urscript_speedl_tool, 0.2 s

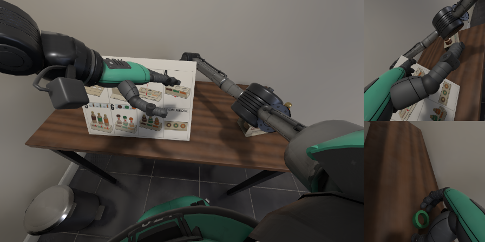R -50 472 589, -2 100 2, -80 -3 60, 53, tips 15 13 125, 24 80 125, 6 81 126, -10 40 66, -22 39 59. L -82 247 234, 10 99 9, -76 14 -63, 82, tips 116 -44 45, 27 -143 97, 3 -139 116, -7 -127 114, -17 -39 55. Base. Camera 487, 2 80 60, 100 -3 0

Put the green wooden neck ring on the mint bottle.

speedl(in_tool([0.000, 0.000, 0.000, 0.00, 0.00, 0.00]), a=5) # right
rq_move(126) # right
set_thumb([-0.004, 0.015, 0.000]) # right
set_index([0.000, -0.016, 0.000]) # right
set_middle([0.000, -0.020, 0.000]) # right
set_ring([0.000, 0.000, 0.000]) # right
set_little([0.000, 0.000, 0.000]) # right
speedl(in_tool([0.000, 0.000, 0.000, 0.00, 0.00, 0.00]), a=5) # left
rq_move(39) # left
set_thumb([0.000, 0.000, 0.000]) # left
set_index([0.000, 0.000, 0.000]) # left
set_middle([0.000, 0.000, 0.000]) # left
set_ring([0.000, 0.000, 0.000]) # left
set_little([0.000, 0.000, 0.000]) # left
set_base([0.000, 0.000, 0.00])
